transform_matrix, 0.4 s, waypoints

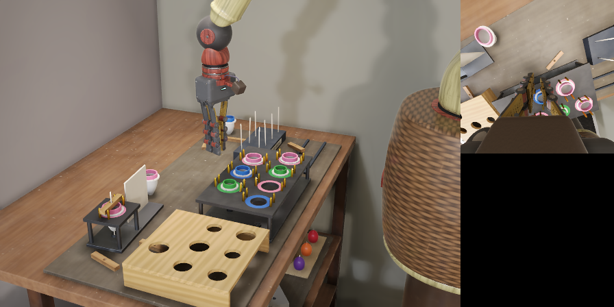R 610 11 140, -1 -1 -100, -37 -93 1, 15. Base. Camera 89 1158 687, 36 -84 -41, -92 -39 0
matrix: 0.931 -0.366 -0.013 0.610 -0.366 -0.931 -0.006 0.011 -0.010 0.011 -1.000 0.140; gripper: 0.015
base: 0.000 0.000 0.000

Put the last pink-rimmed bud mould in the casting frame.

matrix: 0.743 -0.670 -0.006 0.757 -0.670 -0.743 0.001 0.091 -0.006 0.003 -1.000 0.130; gripper: 0.016
